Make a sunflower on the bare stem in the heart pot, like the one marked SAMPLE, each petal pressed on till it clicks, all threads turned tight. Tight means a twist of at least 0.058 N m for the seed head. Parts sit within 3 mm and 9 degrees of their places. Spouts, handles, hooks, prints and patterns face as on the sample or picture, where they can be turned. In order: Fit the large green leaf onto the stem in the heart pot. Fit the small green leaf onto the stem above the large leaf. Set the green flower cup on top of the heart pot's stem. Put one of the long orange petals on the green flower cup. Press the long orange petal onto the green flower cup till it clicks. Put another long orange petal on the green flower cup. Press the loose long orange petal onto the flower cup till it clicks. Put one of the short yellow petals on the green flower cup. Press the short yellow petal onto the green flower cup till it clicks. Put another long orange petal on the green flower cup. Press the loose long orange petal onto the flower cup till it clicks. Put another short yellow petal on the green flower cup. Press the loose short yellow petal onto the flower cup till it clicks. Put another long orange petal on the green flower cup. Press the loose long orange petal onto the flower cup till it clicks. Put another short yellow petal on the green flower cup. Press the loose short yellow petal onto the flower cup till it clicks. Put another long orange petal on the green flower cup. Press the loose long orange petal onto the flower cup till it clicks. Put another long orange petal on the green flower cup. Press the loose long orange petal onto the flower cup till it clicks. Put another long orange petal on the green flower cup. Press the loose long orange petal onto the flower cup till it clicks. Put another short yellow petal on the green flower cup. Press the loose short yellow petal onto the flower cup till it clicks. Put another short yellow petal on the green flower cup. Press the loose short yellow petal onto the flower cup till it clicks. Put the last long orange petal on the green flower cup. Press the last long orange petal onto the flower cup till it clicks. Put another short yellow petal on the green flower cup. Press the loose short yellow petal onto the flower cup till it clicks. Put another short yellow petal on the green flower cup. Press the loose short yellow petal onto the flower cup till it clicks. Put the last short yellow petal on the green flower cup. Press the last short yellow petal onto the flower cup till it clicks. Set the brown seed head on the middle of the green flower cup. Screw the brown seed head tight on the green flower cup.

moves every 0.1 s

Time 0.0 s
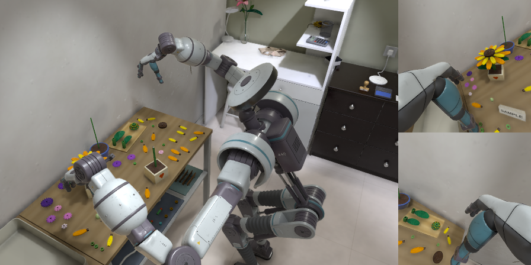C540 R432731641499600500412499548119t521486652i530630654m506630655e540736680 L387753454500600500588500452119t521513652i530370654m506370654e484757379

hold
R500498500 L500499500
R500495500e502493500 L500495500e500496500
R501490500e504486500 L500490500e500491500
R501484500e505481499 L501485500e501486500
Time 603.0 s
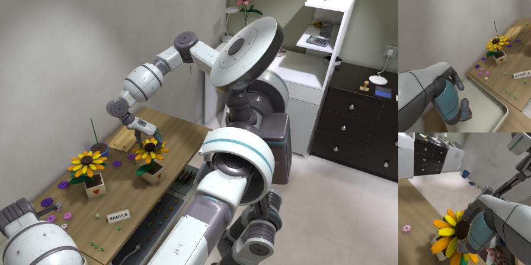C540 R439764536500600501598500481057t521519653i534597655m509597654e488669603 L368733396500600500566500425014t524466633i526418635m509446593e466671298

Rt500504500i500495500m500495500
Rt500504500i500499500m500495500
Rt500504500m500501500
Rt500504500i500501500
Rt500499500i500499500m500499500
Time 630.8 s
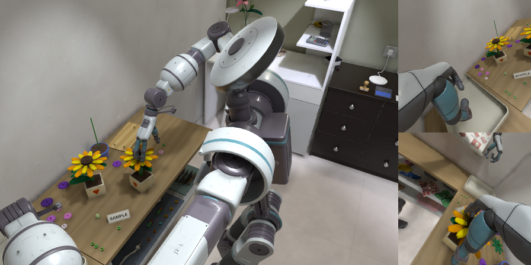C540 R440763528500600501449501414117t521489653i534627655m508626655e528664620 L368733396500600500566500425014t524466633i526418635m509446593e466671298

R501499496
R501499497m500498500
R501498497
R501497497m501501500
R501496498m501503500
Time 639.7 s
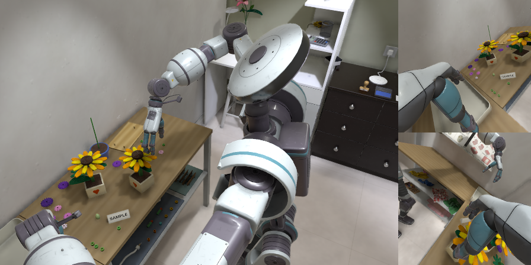C540 R450746522499600501467501405092t521502654i534614655m509615655e544660608 L386739396507599507567500426119t521514652i530371654m506370654e475672287

R488496524499484499500t500509500i500490500m500489500 L513520543508499492500
R488497523500484500500t500501500i500499500m500499500 L514521543508498492500
R489497522500485500500t500513500i500494500m500493499 L515521543508498492500e479502514
R490497521500486500500t500501500i500498500m500498500 L515520543509498493500e479502515
R493498516500489500500t500502500i500496500m500496500 L515519544509499493500
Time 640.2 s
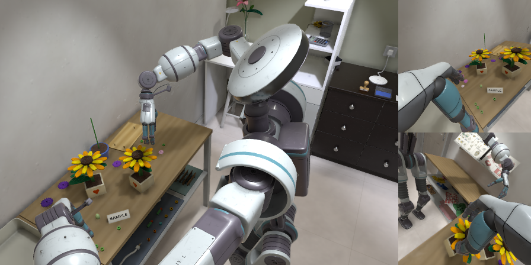C540 R444744534499600499495499400072t521513654i533606655m509605654e539663607 L394749420521595522570501428119t521514652i530371654m506370654e463674295

R495499510501494500500t500504500i500497500m500496500 L515520544508499492500
R497500504501497499500t501517499i500492500m500491499 L515521543508498492500
R499500501t500500499i500499500m501500500 L514521543509498493500
R500500500500500500500t500494500i500502500 L514521543509498493500e478511522
Rm500505501 L515521543508498492500e477511524
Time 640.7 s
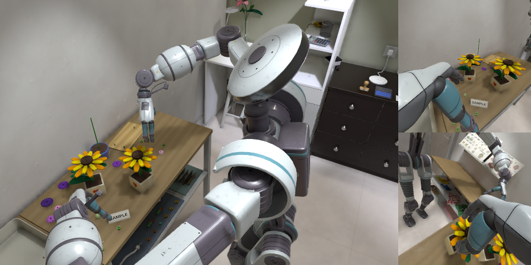C540 R443744535500600500499500400069t521514653i534603655m510603654e537663607 L402760444534587536572501431119t521514652i530371654m506370654e451679306

L516520544508498492500e478514525
L515522544508499493500e479518526
L514521544509498493500e481520527
L515521543509498493500e482522528
L514523542508498493500e483523529
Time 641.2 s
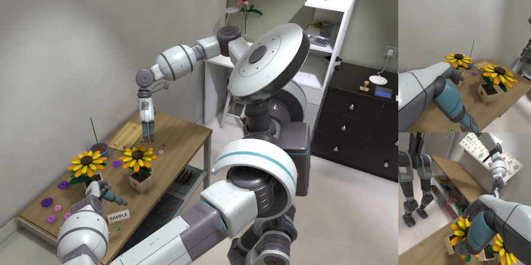C540 R443744535500600500499500400072t521512654i534604655m509604655e537663606 L411771468544575549574501432119t521514652i530371654m506370654e440689320

L513524541507499494500e484525530
L510523537506499495500
L508525532504499496500
L504525527
L502525525501499499500
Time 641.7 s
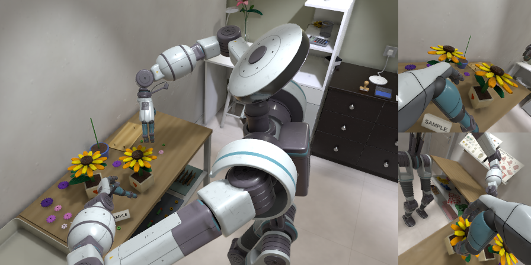C540 R443744535500600500499500400072t521512654i534604655m509604655e537663607 L416783486549567555574500433119t521514652i530371654m506370654e433701335

L501527523501499500500
L501529522e492516526
L500528522e493515527
L499527522e495516526
L499523520e496514524
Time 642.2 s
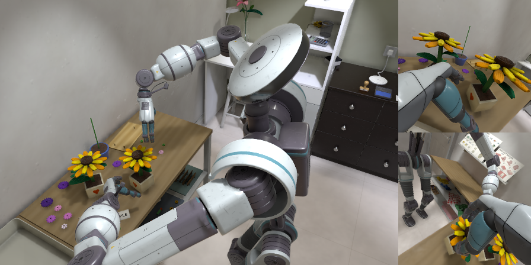C540 R443744536500600500499500400072t521512654i534604655m509604655e537663606 L416797498549567555575500434119t521514652i530371654m506370654e430711349

L500520519e496511522
L500517518e495508522
L500515518e496507521
L499512514e497506517
L498508510e498504512
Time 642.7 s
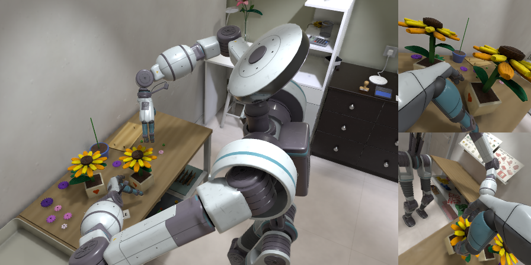C540 R443744536500600500499500400072t521512654i534604655m509604655e537663606 L417805507549567556575500434119t521514652i530371654m506370654e429717360

L499504505e499501507
Le499499503
L499499500
hold
hold
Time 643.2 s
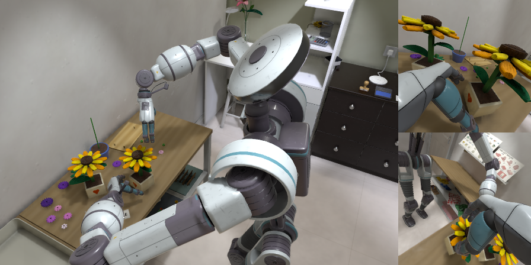C540 R443744535500600500499500400072t521512654i534604655m509604655e537663606 L417806508549567556575500434119t521514652i530371654m506370654e429718361

hold
hold
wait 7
L502502504t500495501i500503501m500501500e493490510
L504503508t500493502i500507501m500504500e486477521
L506504513500499500500m500505500e481466534
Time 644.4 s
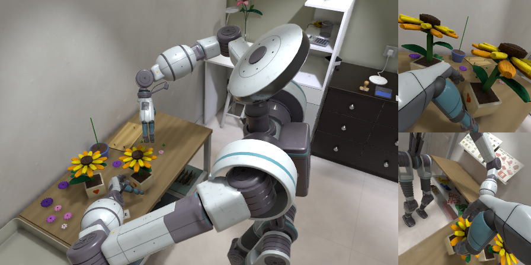C540 R443744535500600500499500400072t521512654i534604655m509604655e537663606 L418806510549567556575500434117t521510653i530374655m506371654e426713365

L507505515m500505500e482467539
L508505515t500497500m500501500e487475535
L509505512t500490501i500505501m500502500
L509501511t500501500i500501500m500501500
L509500511t500503500i500499500m500502500
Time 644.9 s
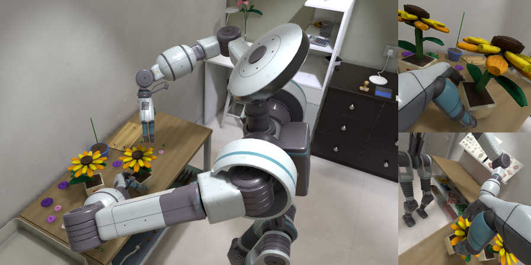C540 R443744536500600500499500400072t521512654i534604655m509604655e537663606 L422809517549567556576500435103t521502654i530381655m506376654e420702381

L508501510t500505499m500502500
L507501509
L504501505
hold
L500500500
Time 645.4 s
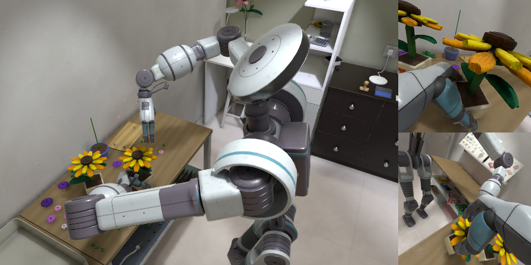C540 R443744536500600500499500400072t521512654i534604655m509604655e537663606 L425809520549567556576500435109t521507653i530378655m506378654e419700387

hold
Lt500498500i500501500m500502500
Lt500494500i500504500m500505500
Lm500505500
Lt500495500i500504500m500505500
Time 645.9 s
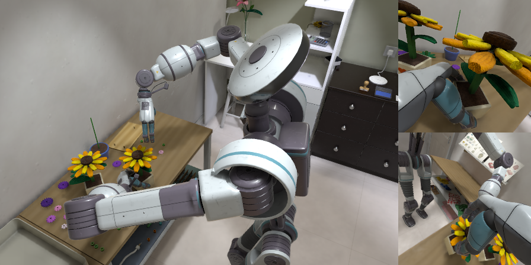C540 R443744536500600500499500400072t521512654i534604655m509604655e537663606 L425809520549567556576500435099t521502653i530381655m506382654e419700387

Lt500495500i500504500m500505500
Lt500501500i500504500m500505500
Lt500501500i500504500m500505500
Li500504500m500505500
Li500504500m500505500
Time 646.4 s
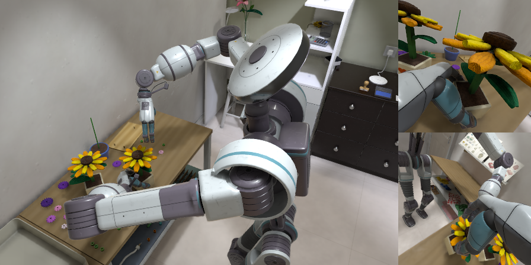C540 R443744536500600500499500400072t521512654i534604655m509604655e537663606 L425809520549567556576500435091t522501653i530388655m506390654e419699387

Li500504500m500505500
Li500504500m499500500
Li500504500m500499500
Lt500499500i500499500m500501500
Lt500493501i500502500m500503500
Lt500488501i500506500m500505500
Lt500485501i500510500m500506500
hold
L500500500500500500500t500487500i500510500m500507499
hold
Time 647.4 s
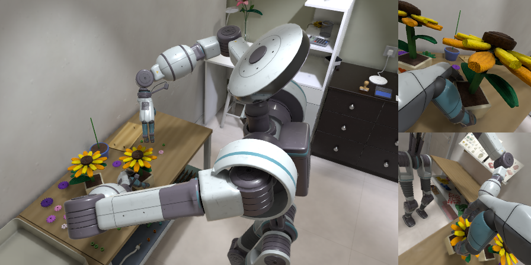C540 R443744535500600500499500400072t521512654i534604655m509604655e537663606 L425809520548567556576500435085t522497653i530392655m506391655e419699387

hold
Lt500487501
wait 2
L500499500500502500500
L499499500500503500500
L500499501500504499500e509529477
